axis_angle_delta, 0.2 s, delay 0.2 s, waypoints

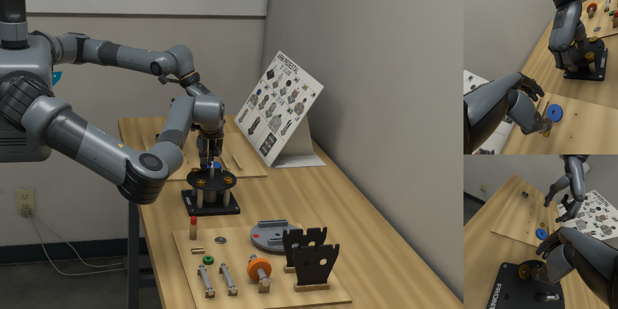R 534 43 955, 0 0 -100, 33 94 0, 30, tips 17 24 123, 26 70 125, 6 70 125, -13 40 67. L 557 206 994, 0 0 -100, -78 63 0, 50, tips 17 -14 123, 27 -80 125, 6 -80 125, -13 -40 66. Base. Camera 171 -1664 1723, 23 89 -39, 97 -22 6

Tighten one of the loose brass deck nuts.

right position: -3.1 -0.7 0.1; rotation: 0.33 -0.10 0.94 0.7; gripper: 2.9; thumb: 0.0 0.1 0.0; index: 0.0 0.0 -0.1; middle: 0.0 0.0 0.0; ring: 0.0 0.0 0.1
left position: 0.0 0.0 0.0; rotation: 0.05 0.15 0.99 0.9; gripper: 5.0; thumb: 0.0 0.0 0.0; index: 0.0 0.0 0.0; middle: 0.0 -0.1 0.0; ring: 0.0 0.0 -0.1
base: 0.0 0.0 0.0
